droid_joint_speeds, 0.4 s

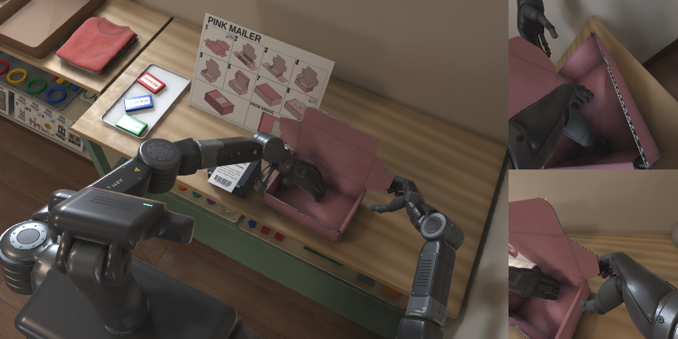R joints 39 44 -27 71 88 -51 11, 594 -288 873, 4 71 -71, 100 -4 1, 63, tips 15 8 124, 21 87 125, 4 86 125, -12 86 122, -28 88 109. L joints 72 -2 -99 35 -63 40 111, 580 -83 756, 17 0 -98, -7 100 -1, 88, tips 15 5 124, 21 -99 125, 4 -95 126, -12 -98 121, -28 -99 105. Torso joints 295. Base. Camera -88 -238 1924, 49 22 -84, 44 -90 1

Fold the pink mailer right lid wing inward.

[-0.05, -0.01, 0.09, -0.06, 0.35, -0.35, -0.62, 0.35, 0.000, 0.000, 0.000, 0.000, -0.003, 0.000, 0.000, 0.000, 0.000, 0.000, 0.000, 0.000, 0.000, 0.000, 0.000, 0.00, 0.01, 0.00, 0.01, 0.00, 0.00, 0.00, 0.24, -0.001, 0.012, -0.001, 0.001, -0.003, 0.001, 0.000, -0.003, 0.000, 0.000, 0.000, 0.000, 0.000, 0.000, 0.000, 0.000, 0.000, 0.000, 0.000]
